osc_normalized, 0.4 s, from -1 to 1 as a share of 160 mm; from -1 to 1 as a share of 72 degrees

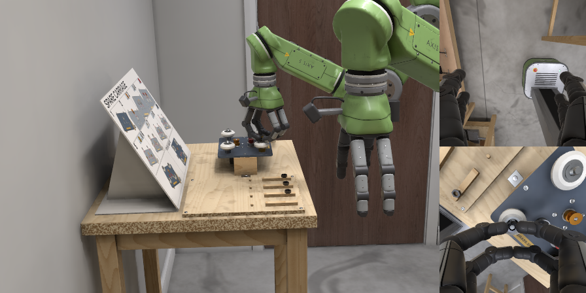R 491 -260 901, 0 0 -100, 73 -69 0, 8, tips 18 -12 131, 18 12 131, -18 6 128, -18 -6 128. L 386 363 1009, 0 0 -100, 0 -100 0, 126, tips 18 74 147, 18 -74 147, -18 -74 147, -18 74 147. Base. Camera 584 1164 1336, 2 -95 -30, -100 -1 -5

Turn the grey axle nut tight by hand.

[-0.010, 0.009, 0.000, 0.003, -0.001, -0.109, 1.00, 0.000, 0.000, 0.000, 0.000, 0.000, 0.000, 0.000, 0.000, 0.000, 0.000, 0.000, 0.000, 0.000, 0.000, 0.000, 0.000, 0.000, 0.000, -1.00, 0.000, 0.000, 0.000, 0.000, 0.000, 0.000, 0.000, 0.000, 0.000, 0.000, 0.000, 0.000, 0.000, 0.000, 0.000]
